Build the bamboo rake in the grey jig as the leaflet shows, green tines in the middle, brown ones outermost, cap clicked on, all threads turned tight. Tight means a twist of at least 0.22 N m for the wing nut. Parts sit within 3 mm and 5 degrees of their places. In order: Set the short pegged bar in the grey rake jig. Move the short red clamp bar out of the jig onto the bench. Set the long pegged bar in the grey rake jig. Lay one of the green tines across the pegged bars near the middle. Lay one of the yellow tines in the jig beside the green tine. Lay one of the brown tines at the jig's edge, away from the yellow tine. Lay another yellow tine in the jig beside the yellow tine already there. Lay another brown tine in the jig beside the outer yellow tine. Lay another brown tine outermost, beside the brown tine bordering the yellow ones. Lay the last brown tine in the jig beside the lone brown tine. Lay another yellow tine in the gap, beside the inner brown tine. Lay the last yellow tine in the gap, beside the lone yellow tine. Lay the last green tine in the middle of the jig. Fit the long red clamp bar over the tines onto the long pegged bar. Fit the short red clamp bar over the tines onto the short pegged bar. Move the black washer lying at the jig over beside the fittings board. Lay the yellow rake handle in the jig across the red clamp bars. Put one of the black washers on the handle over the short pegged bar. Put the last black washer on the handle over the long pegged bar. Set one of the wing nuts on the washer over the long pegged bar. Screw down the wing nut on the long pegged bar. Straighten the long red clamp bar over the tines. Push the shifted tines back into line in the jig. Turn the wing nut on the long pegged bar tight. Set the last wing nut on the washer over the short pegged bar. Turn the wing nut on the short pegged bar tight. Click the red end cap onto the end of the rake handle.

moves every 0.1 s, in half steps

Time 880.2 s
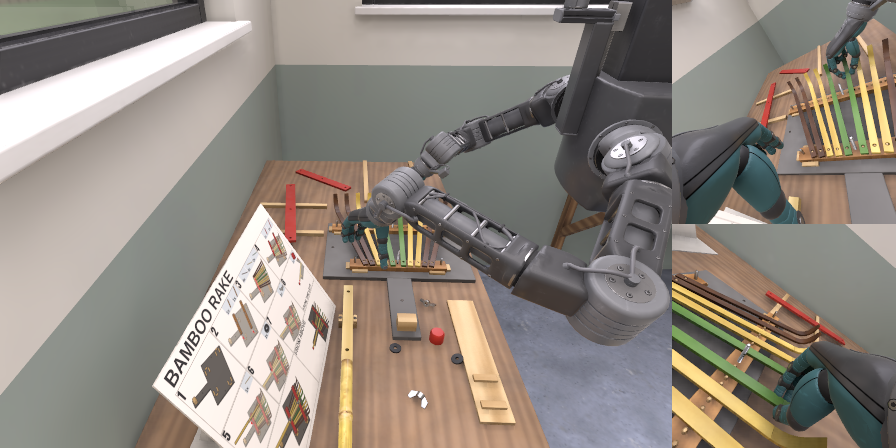C532 R547659517500600500400500509009t514535624i523559625m507558625r490543556e620628591 L517635435500600501547501412096t515512623i521394624m504394625r487393622e595602356

Rt500499500i500501500m500501500
R498500499t500497500i500503500m500503500
Rt500497500i500503500m500503500
hold
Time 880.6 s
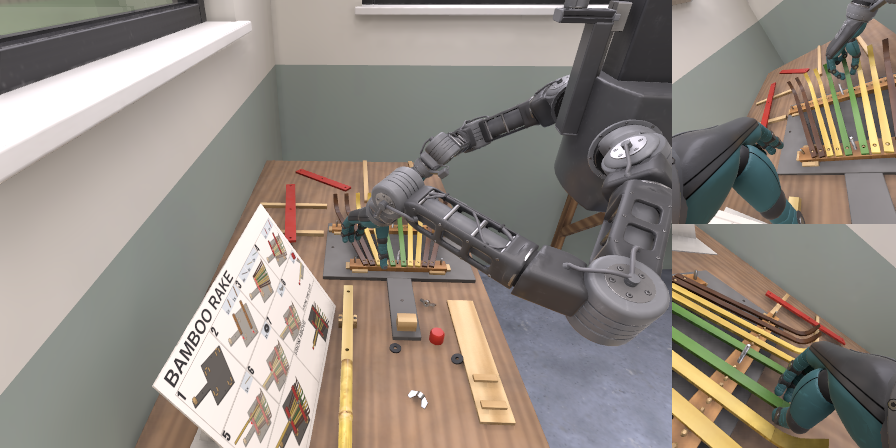C532 R547659517500600500400500509015t514532624i523562625m507562626r490543556e620628591 L517635435500600501547501412096t515512623i521394624m504394625r487393622e595602356

Rm500502500r500499503
Rt501499500r500497506
R500498500r500497507
R500494500r500499506
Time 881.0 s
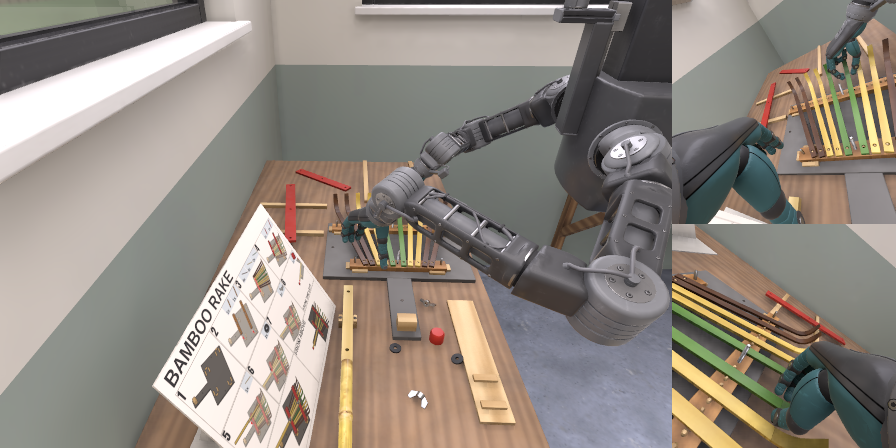C532 R547659517500600500400500509017t515531624i523562625m507563625r490540562e620628591 L517635435500600501547501412096t515512623i521394624m504394625r487393622e595602356

R500486500r500500504
R500482500
R500484500r500500502
R500490500
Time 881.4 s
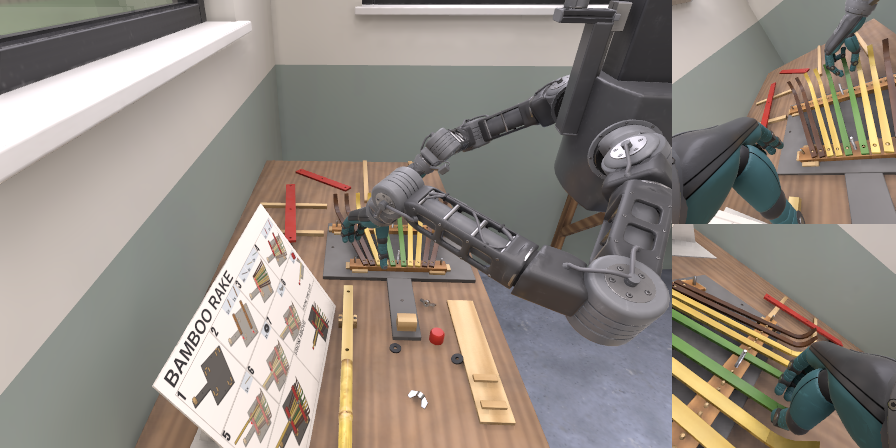C532 R547655517500600500400500510017t515531624i523562625m507563625r490540566e619627591 L517635435500600501547501412096t515512623i521394624m504394625r487393622e595602356

hold
hold
hold
R500488500
R500472500
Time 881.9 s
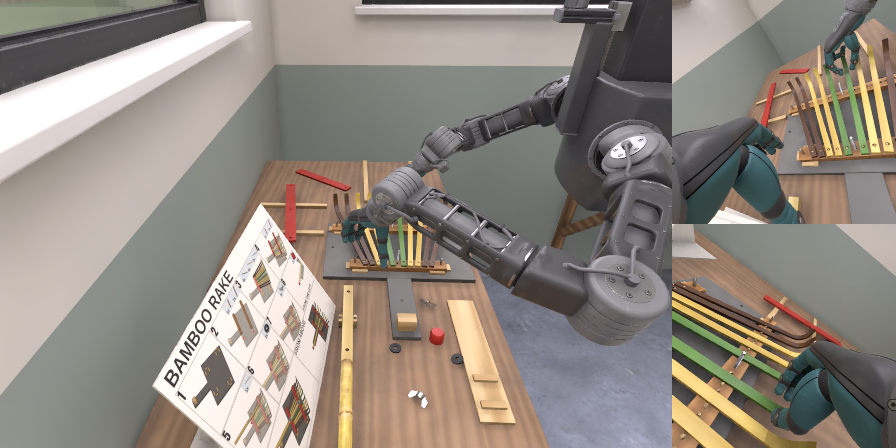C532 R547654517500600500400500509017t515531624i523562625m507563625r490540566e619627591 L517635434500600501547501412096t515512623i521394624m504394625r487393622e595602356

R500448500e483478503
R499432502
R499438502
R500458500
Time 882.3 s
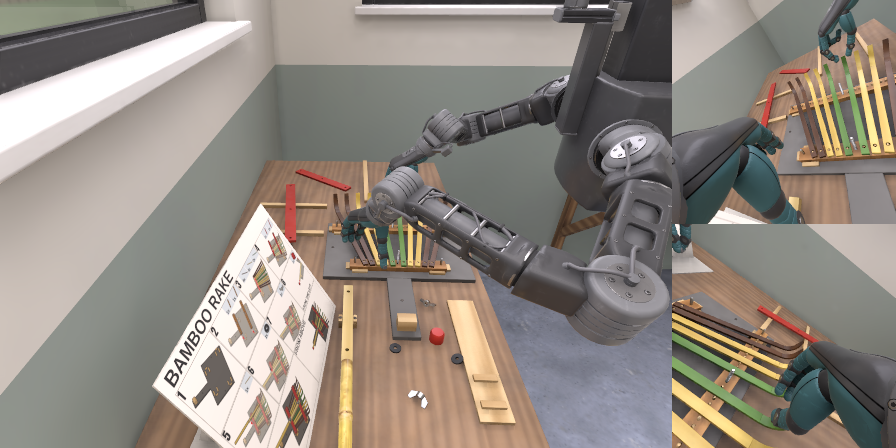C532 R547642517500600500400500509017t515531624i523562625m507563625r490540566e615622591 L517635435500600501547501412096t515512623i521394624m504394625r487393622e595602356

R501480498
hold
R500500500
hold
B500500501
B500500510
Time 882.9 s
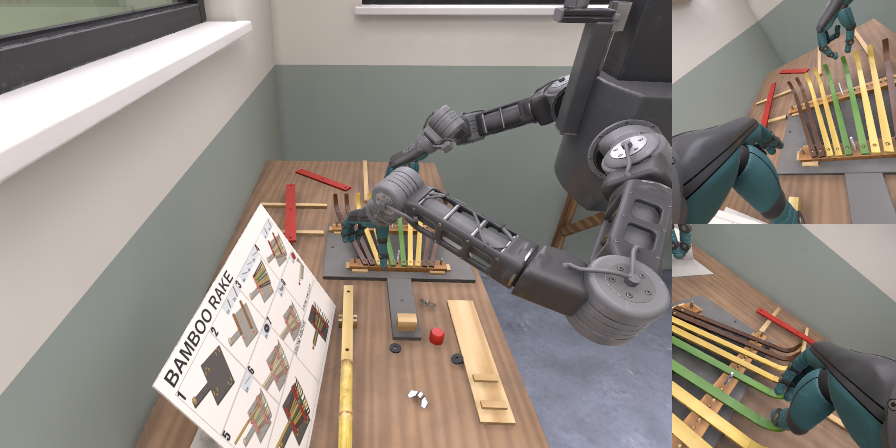C532 R547640517500600500400500509017t515531624i523562625m507563625r490540566e614621590 L517635434500600501547501412096t515512623i521394624m504394625r487393622e595602356

B500500525
B500500543
B500500557
B500500566
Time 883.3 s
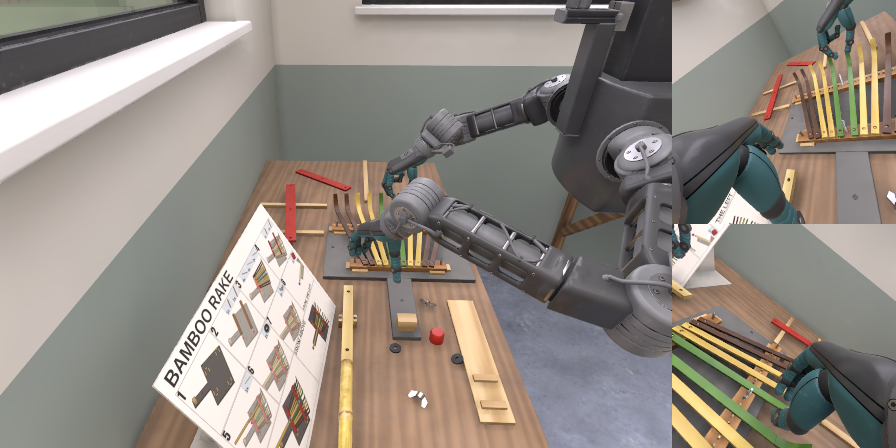C532 R544640504500600500400500499017t515531624i523562625m507563625r490540566e603621585 L523635419499600501556501417096t515512623i521394624m504394625r487393622e609602349

B500500569
B500500567
B500500559
B500500546
